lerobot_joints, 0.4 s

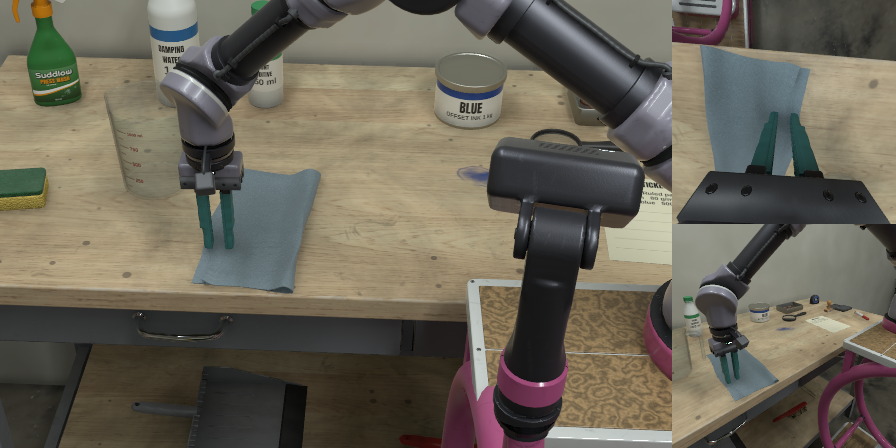R joints -69 54 -4 81 -11 53 52, 485 523 923, 0 -2 -100, 1 100 -2, 17. Camera -622 314 1809, 79 3 -61, 5 -100 1
{"j1.pos": -69.2, "j2.pos": 54.1, "j3.pos": -3.5, "j4.pos": 81.2, "j5.pos": -11.0, "j6.pos": 53.5, "j7.pos": 51.6, "grip.pos": 22}

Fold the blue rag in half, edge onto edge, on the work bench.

{"j1.pos": -69.2, "j2.pos": 53.5, "j3.pos": -3.6, "j4.pos": 81.2, "j5.pos": -11.2, "j6.pos": 54.3, "j7.pos": 51.3, "grip.pos": 38}
